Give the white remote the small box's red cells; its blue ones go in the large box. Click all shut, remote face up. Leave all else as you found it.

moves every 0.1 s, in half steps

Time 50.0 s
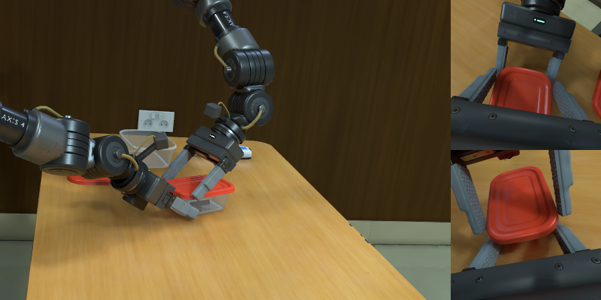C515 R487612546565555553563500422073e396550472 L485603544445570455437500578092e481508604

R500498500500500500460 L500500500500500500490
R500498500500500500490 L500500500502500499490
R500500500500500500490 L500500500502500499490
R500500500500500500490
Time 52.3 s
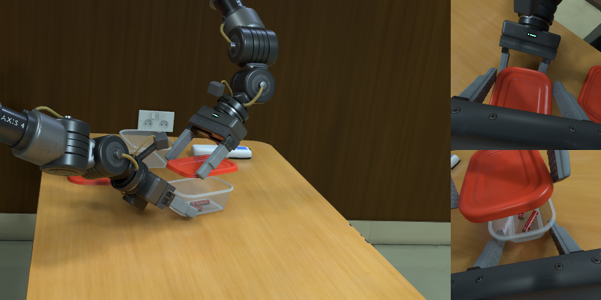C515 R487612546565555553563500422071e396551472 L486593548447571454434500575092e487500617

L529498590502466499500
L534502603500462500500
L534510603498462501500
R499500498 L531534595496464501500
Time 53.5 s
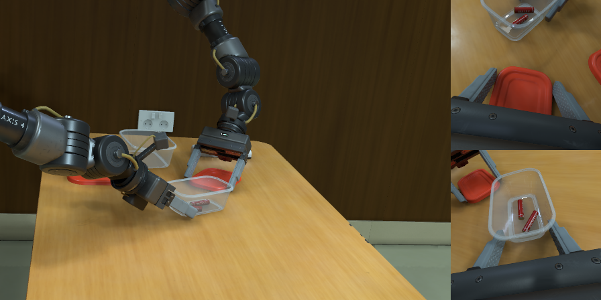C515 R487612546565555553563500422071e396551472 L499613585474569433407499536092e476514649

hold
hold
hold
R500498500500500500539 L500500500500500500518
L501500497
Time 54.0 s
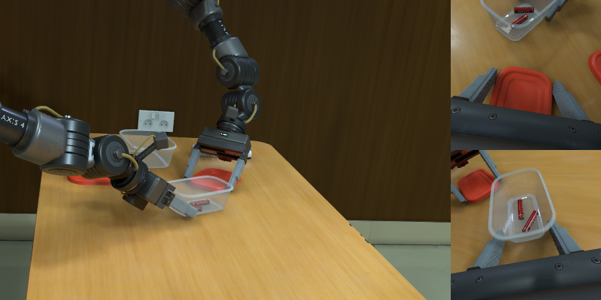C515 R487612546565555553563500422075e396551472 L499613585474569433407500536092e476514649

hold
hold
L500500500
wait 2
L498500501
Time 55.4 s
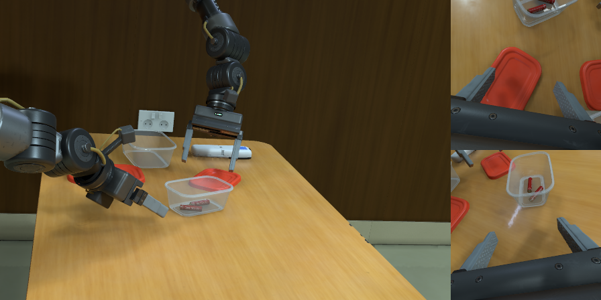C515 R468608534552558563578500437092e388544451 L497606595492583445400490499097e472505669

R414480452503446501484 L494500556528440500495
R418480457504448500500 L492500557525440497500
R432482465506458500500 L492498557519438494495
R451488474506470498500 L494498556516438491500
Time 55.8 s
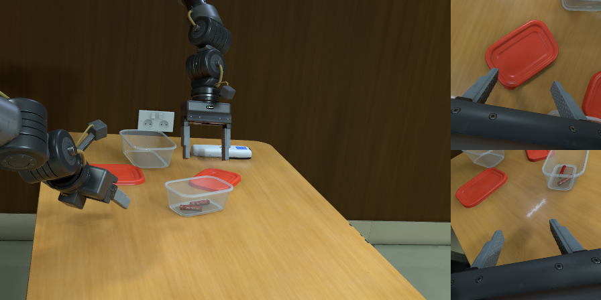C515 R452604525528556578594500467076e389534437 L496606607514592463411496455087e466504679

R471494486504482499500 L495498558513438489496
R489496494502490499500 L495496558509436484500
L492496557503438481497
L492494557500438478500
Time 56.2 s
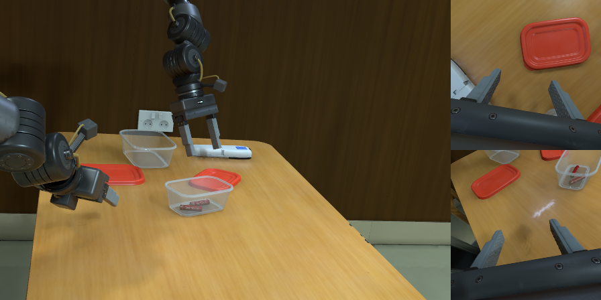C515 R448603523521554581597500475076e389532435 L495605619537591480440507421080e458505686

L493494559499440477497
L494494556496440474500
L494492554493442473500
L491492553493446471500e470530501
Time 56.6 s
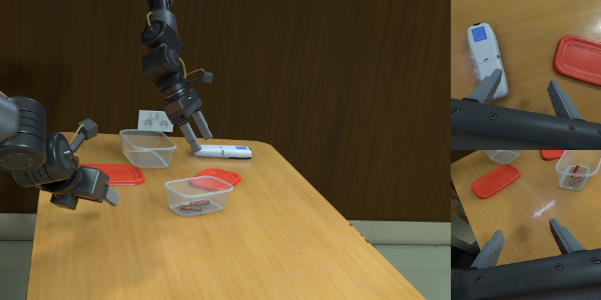C515 R448603523521554581597500475076e390532435 L493603630557582498480511403077e449509691

L493492552492450469500
L496494549490454470500
L494494545491460471500
L496494534492470475500
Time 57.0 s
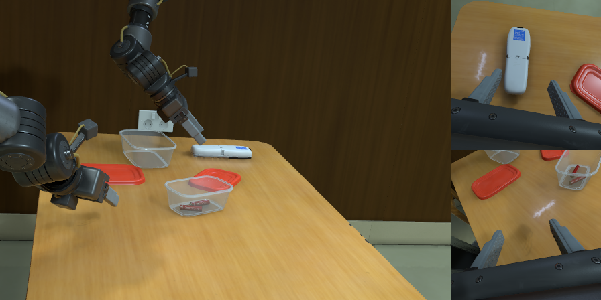C515 R448603523521554581597500475076e390532435 L491602641570570514515504401077e445517688

L497496525494480481500
L501498513497490488500
hold
hold
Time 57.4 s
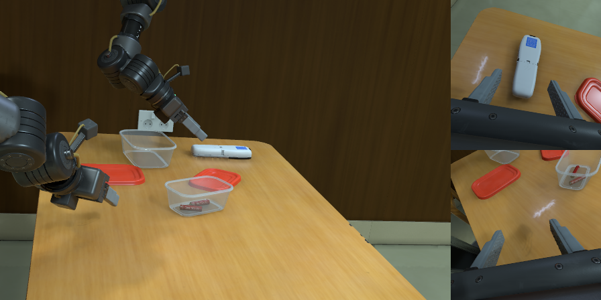C515 R448603523521554581597500475076e390532435 L491601644574565519525500403077e443522685

hold
hold
hold
L501500497
L503500497
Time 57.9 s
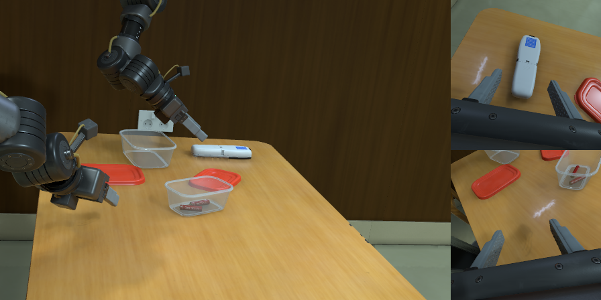C515 R448603523521554581597500475076e390532435 L491601644574565519525500403077e443522684

hold
hold
L500502500
L503510503
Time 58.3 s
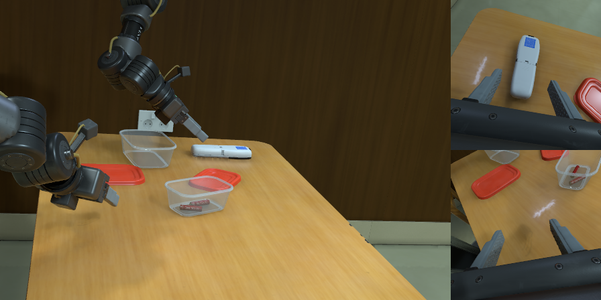C515 R448603523521554581597500475076e390532435 L492601644574564519525500403077e443522684

L510522504
L519532505500502500500
L524534506
L522528506
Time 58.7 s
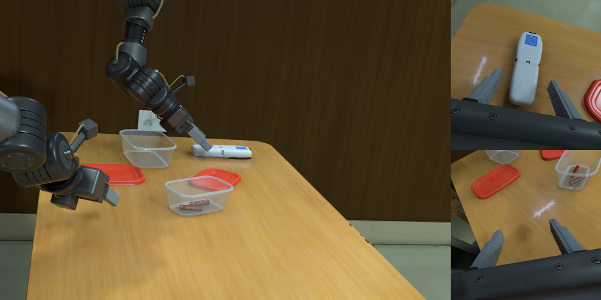C515 R448603523521554581597500475076e390532435 L496608645574564518524500403077e443523684

L519520505
L512510504
hold
L500500500
L500500500500500500460
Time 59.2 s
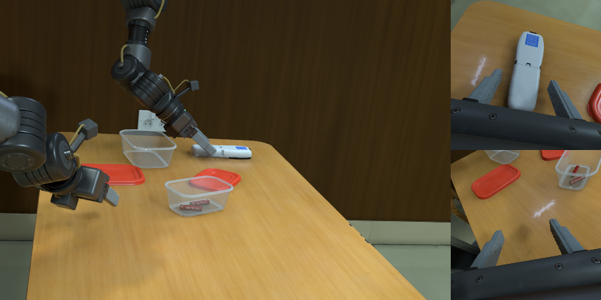C515 R448603523521554581597500475076e390532435 L498610645574564518524500403077e444523684

L500500500500500500460
L500500500500500500460
L500500500500500500460
L500500500500500500460
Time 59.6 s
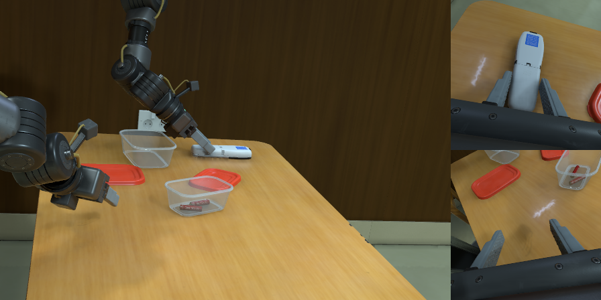C515 R448603523521554581597500475076e390532435 L498610645574564518524500403046e444523684

L500500500500500500490
L500500500500500500490
L500500500500500500490
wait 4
L499482498
L498462494501502502500
L494436485502508506500
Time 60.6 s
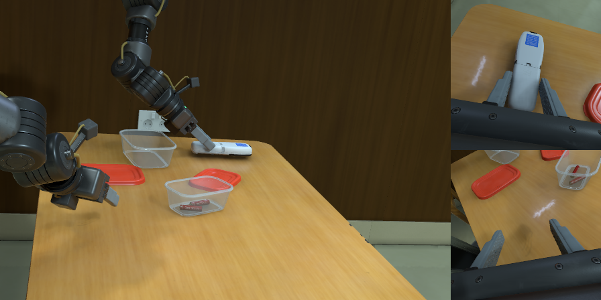C515 R448603523521554581597500475076e390532435 L498608645574565518524500403045e444521685

L486418471504514511500
L481408458506522515500e521442530
L479414448507526519500
L482440449507526517500
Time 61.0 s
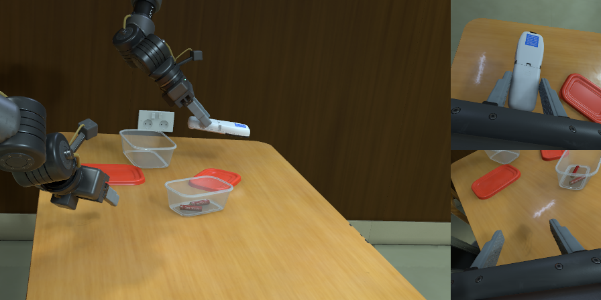C515 R448603523521554581597500475076e390532435 L494589637569572511509506401045e448510691

L482468455504524516500
L483482457503524514500
L481484458503524514500
L479486457501524514500
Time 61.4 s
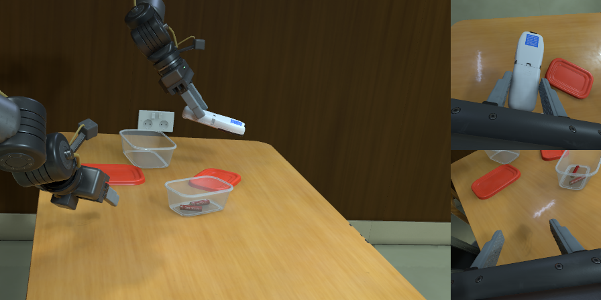C515 R448603523521554581597500475076e390532435 L491584628563578502492509401045e449504694

L474490452502528516500e533478487
L472496446503532518500e556480467
L473500442506536519500e564486455
L467502429504544520500e556494452
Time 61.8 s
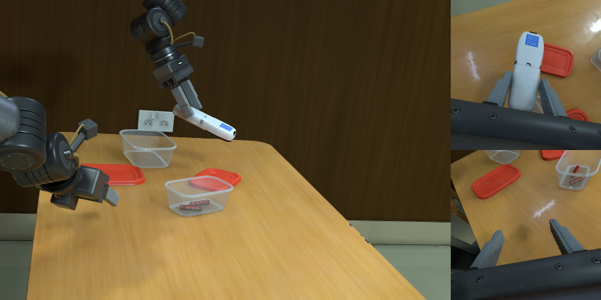C515 R448603523521554581597500475076e390532435 L486582617553584490469509405045e458500689

L460504415502554521500e548500453
L455504404497560519500
L455500397494564517500
L455500397490564513500
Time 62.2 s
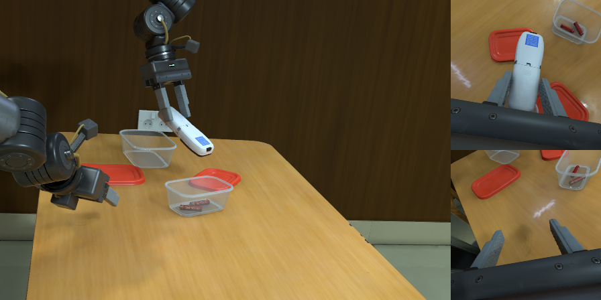C515 R448603523521554581597500475076e390532435 L477582598533590472433502426045e466501680

L455498397487564510500
L456498399481564506500
L456498399477562503500e512522465
L456502399473560498500e507528465
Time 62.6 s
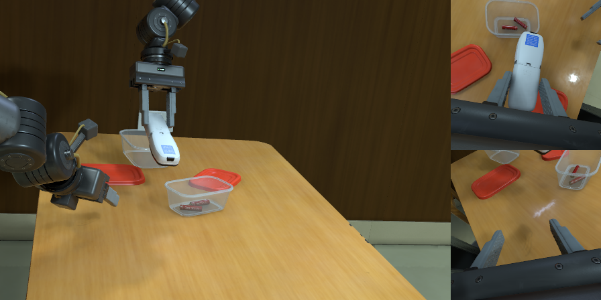C515 R448603523521554581597500475076e390532435 L468582577511587451407492464045e469505673

L455506397470560495500
L456524401467556494500
L459542407467552494500e499550444
L465564423471542492500e494552442
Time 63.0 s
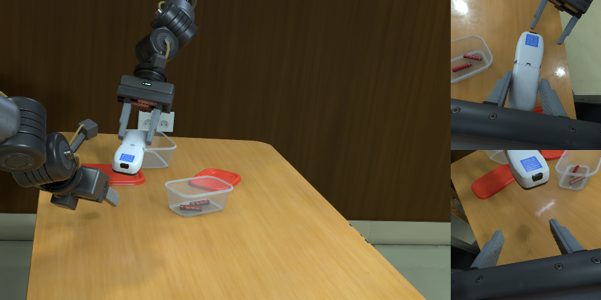C515 R448603523521554581597500475076e390532435 L459587557491574434400492505045e470514663

L475582443477530492500
L481590458482522492500
L486584469485516495500
L493566481492508497500
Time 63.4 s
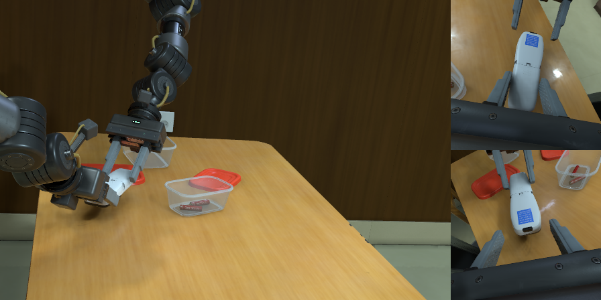C515 R448603523521554581597500475076e390531435 L454604547481565427403499524045e466525652

L498548494497502497500
L500524500499500498500
hold
L500502500
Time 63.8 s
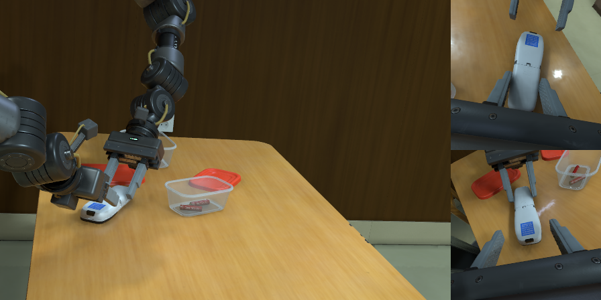C515 R448603523521554581597500475076e390531435 L454610546481564426403500525045e464528649

hold
hold
R502512506
R503526512
R504536520
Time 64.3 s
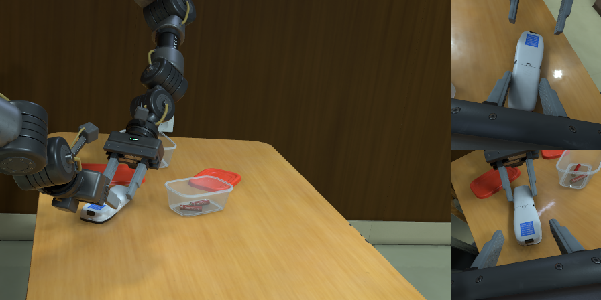C515 R448605524521554581597500475076e390533437 L454610546481564426403500525045e464528649

R507538523
R508530525
R504520522
R501510513
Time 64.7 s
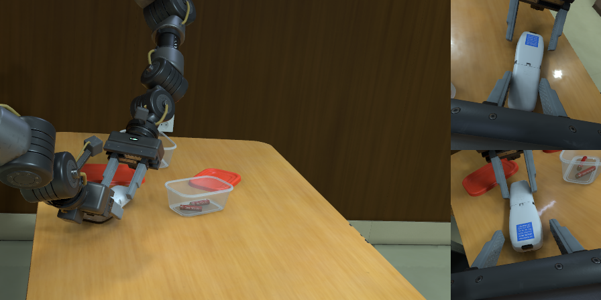C515 R450611528521554581597500475076e393536443 L454610546481564426403500525045e464528649

hold
R500500500
R500500500500500500460
R502500499500500500460
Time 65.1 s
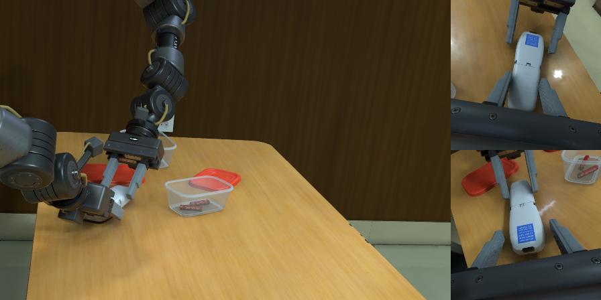C515 R450612529521554581597500475069e393537443 L454610546481564426403500525045e464528649

R502500499500500500460
R500500500500500500460
R500500500500500500490
R500500500500500500490
R500500500500500500490
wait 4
R500510500
R500518500
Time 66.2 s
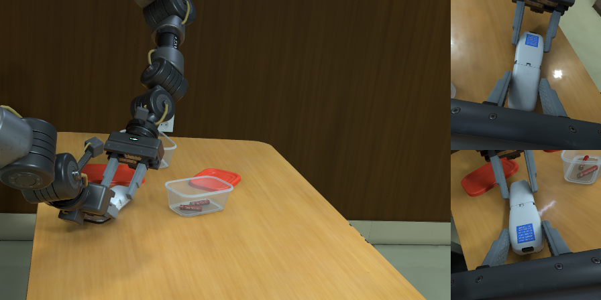C515 R450612529521554582597500475053e393537443 L454610546481564426403500525045e464528649

L500494500
L500488500
L501480502
L502474499
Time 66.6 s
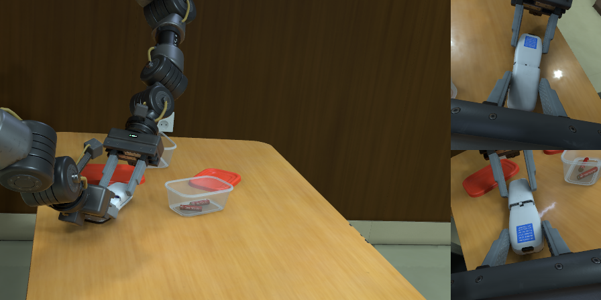C515 R450612529521552583597500476053e393537444 L454608547481565426403500525045e465527650

R500510500494502502500 L502472499
R500502500 L502476499
R500500500 L502486499
hold
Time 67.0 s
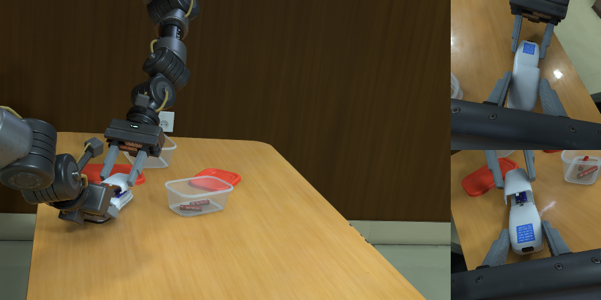C515 R450612529521554582597500475053e393537443 L454603546481564426403500525045e466525652

hold
R497500499
hold
hold
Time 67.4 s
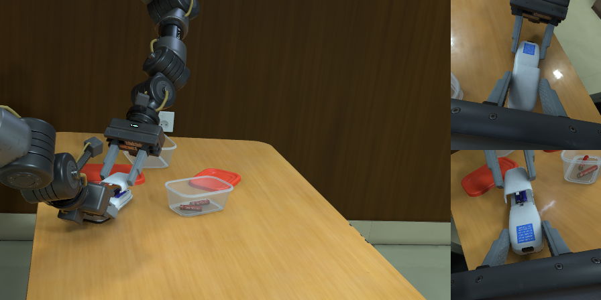C515 R449612529521554581597500475053e393537443 L454603546481564426403500525045e466525652

hold
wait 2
L506494489500498500500
L515488473500496500500
L528478450500494500500
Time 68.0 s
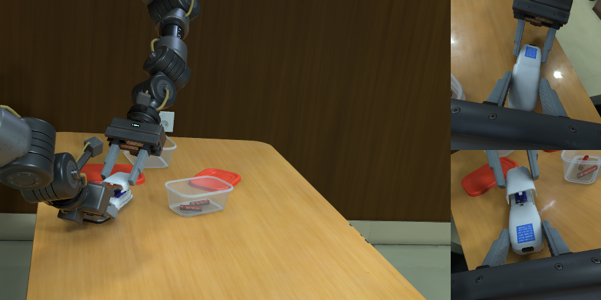C515 R449612529521554581597500475053e393537443 L455602544482564426403500524045e467525650

R502500499 L537474431500490500500
L545474418500488500500
L548478410500488500500
L550484409500488500500
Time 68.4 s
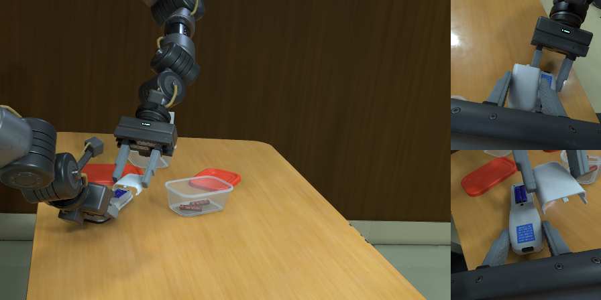C515 R450612529521554581597500475053e393537443 L464597528487564424401500517045e470525638

L549492407500486500500
L550506409499486498500
L546518411499486498500
L545532413499486498500
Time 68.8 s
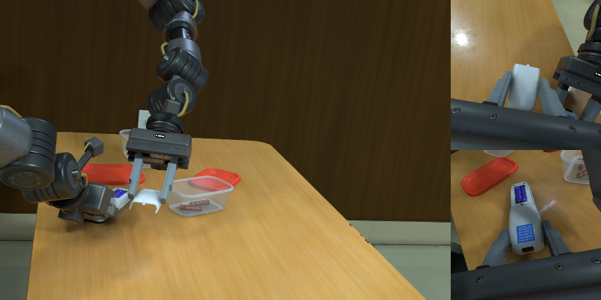C515 R450612529521554581597500475053e393537443 L474598509494564423400500508045e470526619

L544544420499488498500
L537552431499490498500
L531554447500492500500
L516548470500494500500
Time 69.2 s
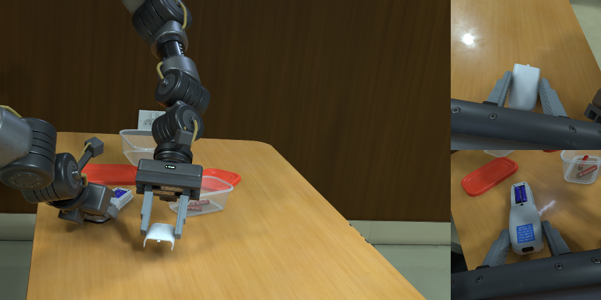C515 R450612529521554581597500475053e393537443 L482607494499563423400500501045e464529598

L506538489
L503522501
L501508502
hold
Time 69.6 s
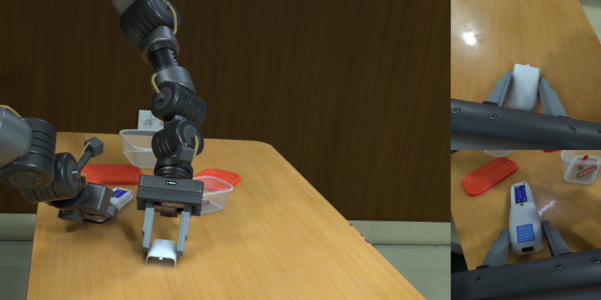C515 R450612529521554581597500475053e393537443 L483612493501563422400500499045e460530592

hold
L499504503500500500516
hold
hold
hold
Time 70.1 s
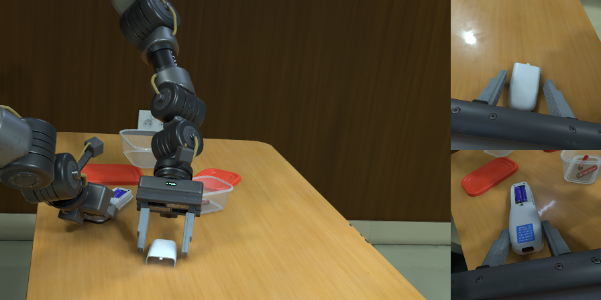C515 R450612529521554581597500475053e393537443 L483612493501563422400500499061e459530592

L500490500
L498474501
L492466518508502499487
L479468549520504496500
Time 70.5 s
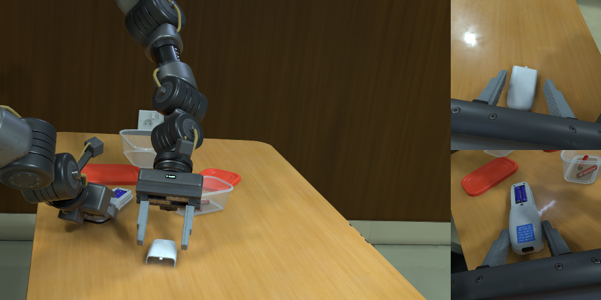C515 R450612529521554581597500475053e393537443 L482608494500565424400501500061e463529597

L469478579530506494471
L459490598536508494500
L456498606540510493474
L453504609543512494500
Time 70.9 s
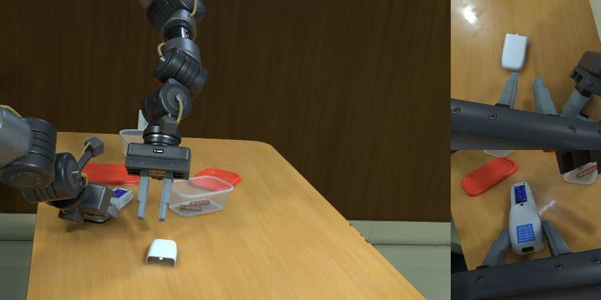C515 R450612529521554581597500475053e393537443 L475605512501581441400505505019e472524611

L454504607543512496490
L455506608542512496500
L456506610542512496492
L453506609542512498500
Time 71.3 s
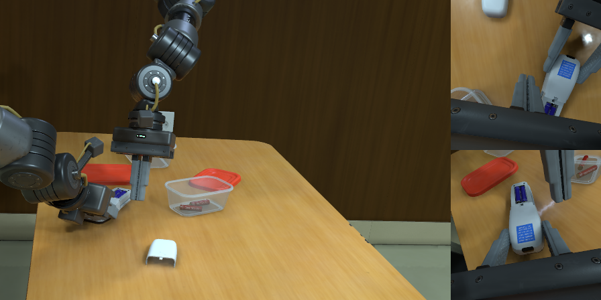C515 R450612529521554581597500475053e393537443 L465606534500594466401506515000e476519616

L455504608544512497500
L459504602542512498500
L465504585534510499500
L473502562526506500500
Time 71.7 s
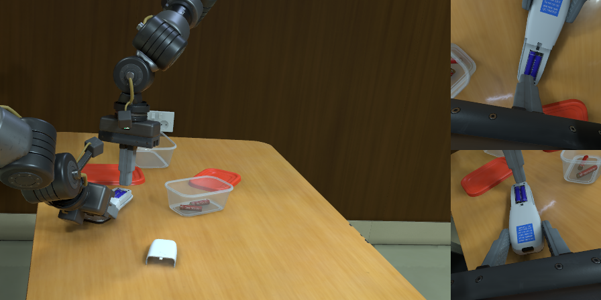C515 R450612529521554581597500475053e393537443 L457607555500600492403502524000e477517614

L484502536517504500500
L494502517509502501500
hold
hold
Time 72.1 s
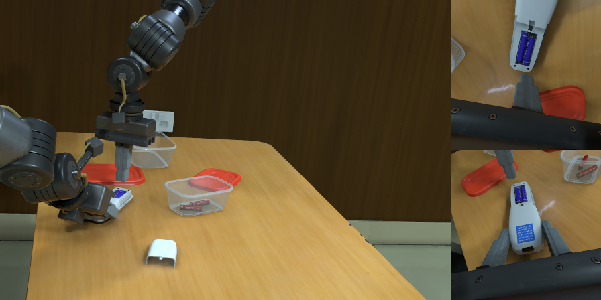C515 R450612529521554581597500475053e393537443 L455607560500600500403500525000e477516612

hold
L499506496
L498512494
L498516494
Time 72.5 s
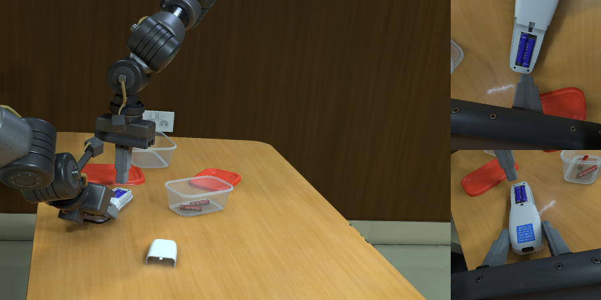C515 R450612529521554581597500475053e393537443 L455608559500600500403500525000e477517612

L500514494
L497510488
L494502485
L493500483
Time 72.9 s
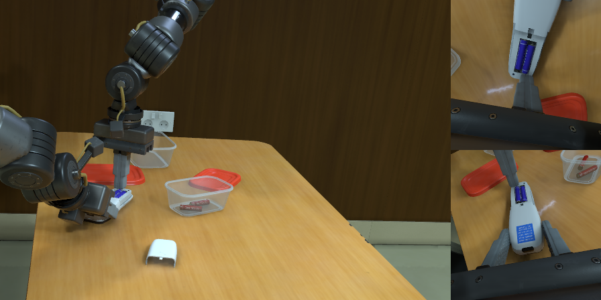C515 R450612529521554581597500475053e393537443 L455610557500600500403500525000e476518610

L496500484
L497500486
R500500504
L498494494
